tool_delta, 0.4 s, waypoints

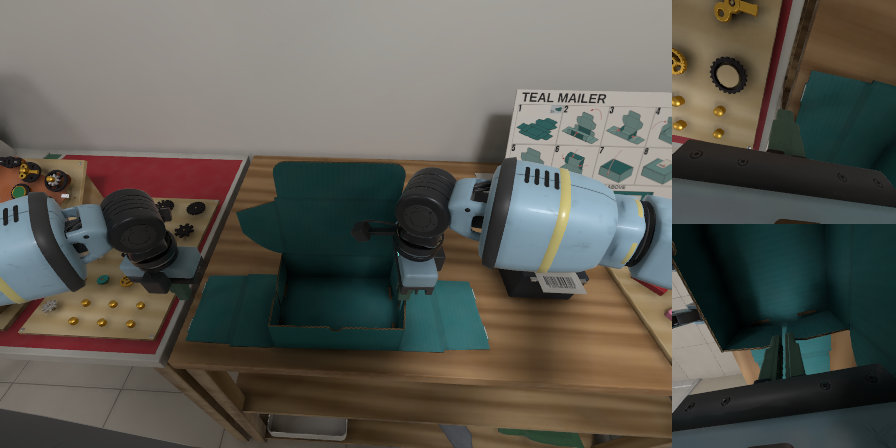R 120 481 299, 0 100 -2, 1 2 100, 5. L -292 522 320, -2 100 5, 100 2 -2, 0. Base. Head 9 46. Camera 1357, 0 72 69, 100 0 0

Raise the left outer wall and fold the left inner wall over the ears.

R500498511501500500508 L500500509500498500500 B500500500
